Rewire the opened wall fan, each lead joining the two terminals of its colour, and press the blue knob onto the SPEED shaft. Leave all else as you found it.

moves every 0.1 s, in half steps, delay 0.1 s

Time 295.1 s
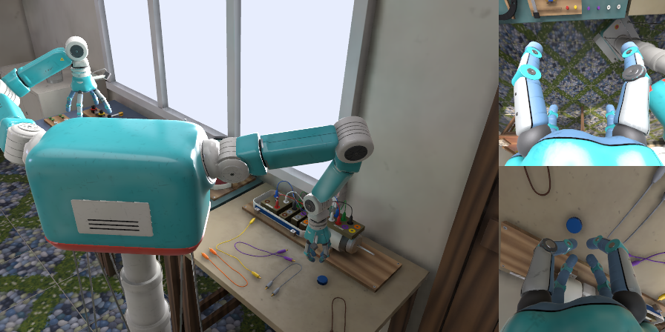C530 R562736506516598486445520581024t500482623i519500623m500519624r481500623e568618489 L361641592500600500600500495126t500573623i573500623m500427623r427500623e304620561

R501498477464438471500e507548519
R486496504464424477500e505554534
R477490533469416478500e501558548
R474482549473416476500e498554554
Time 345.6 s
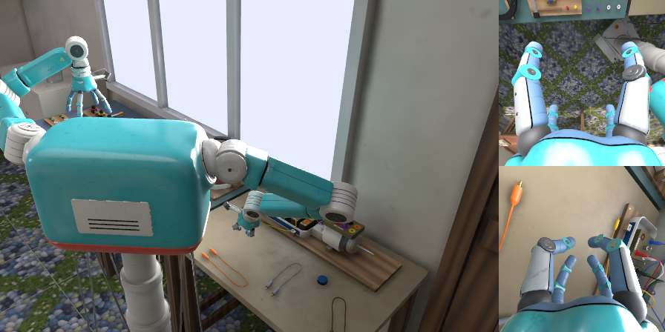C530 R496735546479582554594501535029t500478623i521500624m500521623r478500623e562666478 L361641592500600500600500495126t500573623i573500623m500427623r427500623e304620561

R402520463486528562500e441578422
R413538467487524555500e429578423
R430550474489520543500e438562449
R458548485492510525500e460538479
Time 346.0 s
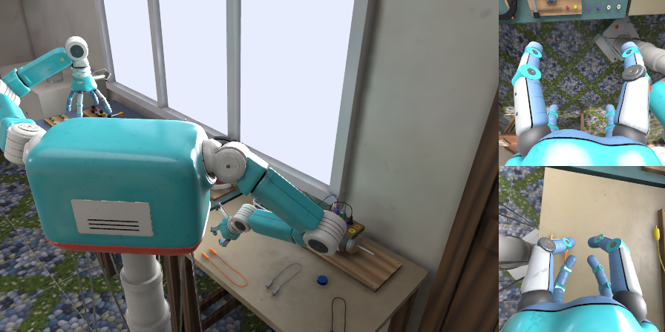C530 R476742539456573553589543514029t500478623i521500624m500521623r478500623e549681464 L361641592500600500600500495126t500573623i573500623m500427623r427500623e304620562

R484538494e480520496
R498520499499500502500
hold
hold
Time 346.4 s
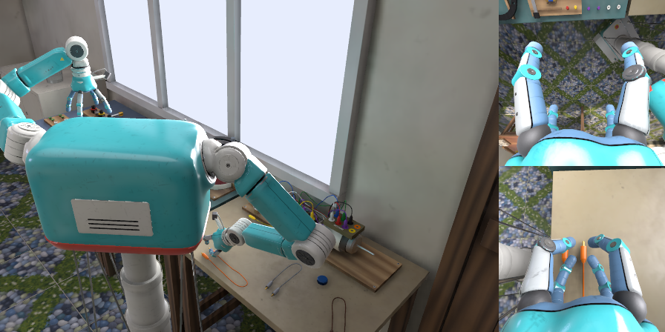C530 R472748538452571552586550510029t500478623i521500624m500521623r478500623e546683464 L361641592500600500600500495126t500573623i573500623m500427623r427500623e304620561

hold
hold
R499506502
R497516503
R499526504500502500500
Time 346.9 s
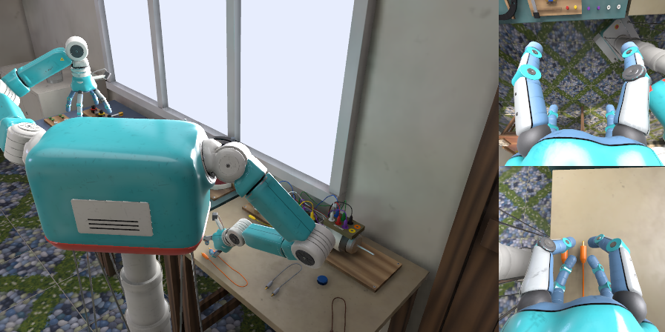C530 R472750538452571552586550510029t500478623i521500624m500521623r478500623e546684464 L361641592500600500600500495126t500573623i573500623m500427623r427500623e304620561

R499532504
R499528502
R500516500
R501510498
